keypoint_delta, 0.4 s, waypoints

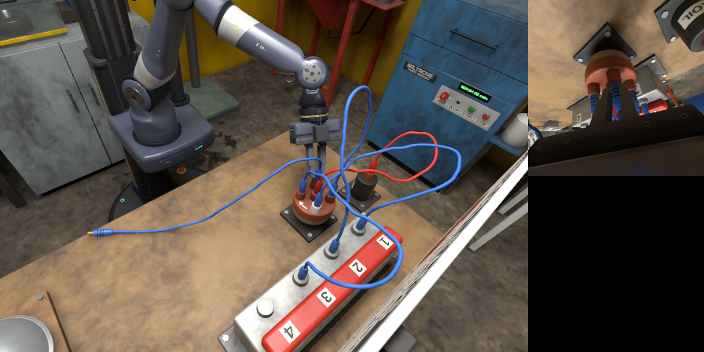R 165 529 496, 15 82 -55, 97 0 25, 14. Base. Camera 661, 5 74 67, 100 -7 0

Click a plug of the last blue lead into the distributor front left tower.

R500516499511501505484501498 B500500500
